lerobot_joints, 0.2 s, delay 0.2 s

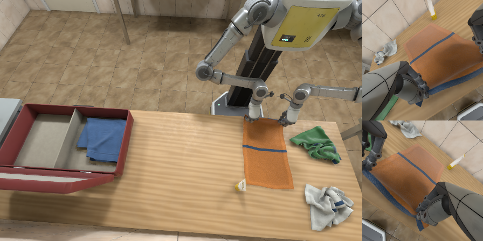R joints 18 39 -74 125 3 -87 83, 381 -120 60, -23 0 -97, 97 -1 -23, 0, tips 17 40 135, 25 53 135, 9 56 136, -11 52 131. L joints 62 36 -118 124 16 -76 126, 397 75 66, -23 1 -97, -97 1 23, 0, tips 17 -42 135, 26 -56 136, 9 -60 137, -11 -51 132. Torso joints 874. Base. Camera 969 -557 1117, -45 -2 -89, -6 100 1
{"right_j1.pos": 17.9, "right_j2.pos": 39.1, "right_j3.pos": -73.9, "right_j4.pos": 124.6, "right_j5.pos": 2.9, "right_j6.pos": -86.9, "right_j7.pos": 83.0, "right_grip.pos": 0, "right_thumb_x.pos": 16.8, "right_thumb_y.pos": 40.3, "right_thumb_z.pos": 134.9, "right_index_x.pos": 25.0, "right_index_y.pos": 53.3, "right_index_z.pos": 135.5, "right_middle_x.pos": 8.7, "right_middle_y.pos": 56.4, "right_middle_z.pos": 135.6, "right_ring_x.pos": -11.1, "right_ring_y.pos": 51.7, "right_ring_z.pos": 130.9, "left_j1.pos": 61.7, "left_j2.pos": 36.3, "left_j3.pos": -117.9, "left_j4.pos": 123.9, "left_j5.pos": 16.2, "left_j6.pos": -76.2, "left_j7.pos": 126.3, "left_grip.pos": 0, "left_thumb_x.pos": 17.2, "left_thumb_y.pos": -42.5, "left_thumb_z.pos": 134.7, "left_index_x.pos": 25.8, "left_index_y.pos": -55.6, "left_index_z.pos": 135.7, "left_middle_x.pos": 9.2, "left_middle_y.pos": -59.7, "left_middle_z.pos": 136.6, "left_ring_x.pos": -11.1, "left_ring_y.pos": -51.1, "left_ring_z.pos": 131.6, "t1.pos": 873.9, "forward.pos": 0.0, "left.pos": 0.0, "turn_left.pos": 0.0}

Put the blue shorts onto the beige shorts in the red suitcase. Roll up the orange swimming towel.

{"right_j1.pos": 24.4, "right_j2.pos": 37.7, "right_j3.pos": -67.3, "right_j4.pos": 119.9, "right_j5.pos": 28.9, "right_j6.pos": -89.7, "right_j7.pos": 77.3, "right_grip.pos": 0, "right_thumb_x.pos": 23.3, "right_thumb_y.pos": 84.9, "right_thumb_z.pos": 110.5, "right_index_x.pos": 18.2, "right_index_y.pos": 28.4, "right_index_z.pos": 122.5, "right_middle_x.pos": 5.5, "right_middle_y.pos": 42.5, "right_middle_z.pos": 128.2, "right_ring_x.pos": -11.1, "right_ring_y.pos": 52.5, "right_ring_z.pos": 130.8, "left_j1.pos": 68.4, "left_j2.pos": 37.0, "left_j3.pos": -114.2, "left_j4.pos": 117.3, "left_j5.pos": 42.6, "left_j6.pos": -60.0, "left_j7.pos": 112.8, "left_grip.pos": 0, "left_thumb_x.pos": 23.6, "left_thumb_y.pos": -86.2, "left_thumb_z.pos": 109.4, "left_index_x.pos": 19.5, "left_index_y.pos": -31.3, "left_index_z.pos": 122.2, "left_middle_x.pos": 5.7, "left_middle_y.pos": -43.7, "left_middle_z.pos": 128.2, "left_ring_x.pos": -11.2, "left_ring_y.pos": -51.0, "left_ring_z.pos": 131.6, "t1.pos": 873.5, "forward.pos": 0.0, "left.pos": -0.1, "turn_left.pos": 0.0}
